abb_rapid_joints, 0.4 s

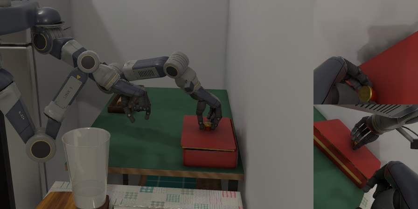R joints -20 33 -6 111 -9 -97 5, 509 -45 141, 21 -4 -98, 95 26 19, 17, tips 15 25 124, 15 69 125, 7 44 74, -10 40 66, -21 39 60. L joints -14 70 -16 36 -10 -78 39, 719 60 90, -3 4 -100, -96 -29 2, 20, tips 14 -28 126, 22 -64 126, 3 -61 127, -12 -56 122, -28 -58 109. Torso joints 511. Base. Camera 815 -1191 590, -20 92 -32, 98 21 0
T_ROB_R: MoveAbsJ [-19.7,33.0,-6.4,111.2,-9.5,-96.9,4.7], vmax, fine, tool0;
T_ROB_R: g_MoveTo 17.1;
T_ROB_R: Set_thumb [14.9,24.5,124.5];
T_ROB_R: Set_index [15.0,69.5,125.4];
T_ROB_R: Set_middle [6.6,43.9,74.3];
T_ROB_R: Set_ring [-9.9,40.1,66.0];
T_ROB_R: Set_little [-21.5,39.2,59.8];
T_ROB_L: MoveAbsJ [-13.7,69.6,-16.1,35.9,-9.6,-77.7,39.0], vmax, fine, tool0;
T_ROB_L: g_MoveTo 19.8;
T_ROB_L: Set_thumb [14.1,-27.7,126.5];
T_ROB_L: Set_index [21.7,-64.2,126.4];
T_ROB_L: Set_middle [3.5,-60.9,127.1];
T_ROB_L: Set_ring [-12.4,-56.0,121.6];
T_ROB_L: Set_little [-28.0,-58.0,109.2];
Set_torso [511.4];
Set_base [0.0,0.0,0.0];

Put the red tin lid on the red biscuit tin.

T_ROB_R: g_MoveTo 16.7;
T_ROB_R: Set_thumb [15.0,24.1,124.7];
T_ROB_R: Set_index [14.9,69.8,125.4];
T_ROB_R: Set_middle [6.6,43.4,74.1];
T_ROB_R: Set_ring [-9.9,39.9,65.5];
T_ROB_R: Set_little [-21.3,39.1,59.9];
T_ROB_L: MoveAbsJ [-12.8,69.9,-16.0,34.4,-9.5,-75.6,38.3], vmax, fine, tool0;
T_ROB_L: g_MoveTo 4.8;
T_ROB_L: Set_thumb [13.5,-32.1,125.0];
T_ROB_L: Set_index [21.4,-62.0,125.7];
T_ROB_L: Set_middle [3.9,-58.0,125.2];
T_ROB_L: Set_little [-28.0,-58.0,109.3];
Set_base [0.3,0.1,0.0];
